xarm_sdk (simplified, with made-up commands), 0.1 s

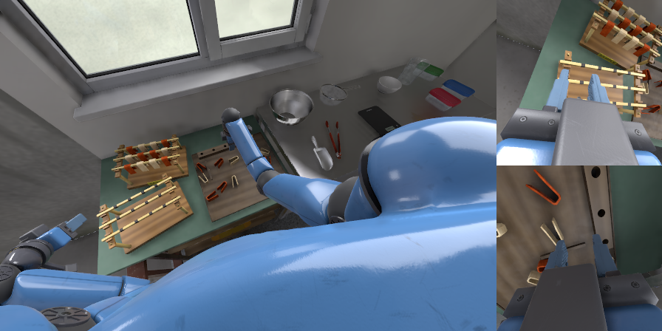R 634 -147 116, 15 5 -99, 99 -6 15, 42. L 401 438 290, 72 0 -70, 14 -98 14, 34. Base. Camera 92 -26 827, 47 -19 -86, -38 -92 0
right.set_servo_cartesian([633.9, -147.5, 115.9, 171.3, -3.6, 87.2])
right.set_gripper_position(382)
left.set_servo_cartesian([400.8, 438.4, 289.8, 168.8, -44.7, 15.8])
left.set_gripper_position(307)
base.move(0.0, 0.0, 0.0)

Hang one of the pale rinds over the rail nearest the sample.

right.set_servo_cartesian([652.7, -195.1, 104.5, 169.6, -2.4, 85.3])
left.set_servo_cartesian([400.8, 438.6, 289.7, 168.8, -44.7, 15.8])
base.move(-0.1, -0.2, 0.0)
